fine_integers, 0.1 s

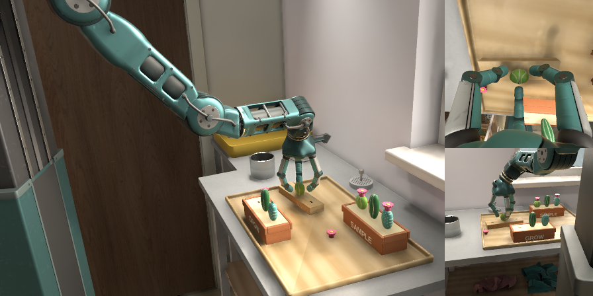R 509 286 59, 0 0 -100, -9 -100 0, 44, tips 0 -30 153, 26 15 152, -26 15 152. Base. Camera 374 -842 595, -6 94 -34, 100 3 -9
50876,28572,5864,-31383,1411,25,4403,0,-3021,15267,2620,1513,15233,-2641,1525,15240,0,0,0

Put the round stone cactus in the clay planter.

50881,28581,5354,-31368,1403,3,4478,0,-3041,15273,2655,1475,15227,-2685,1552,15208,-11,0,2
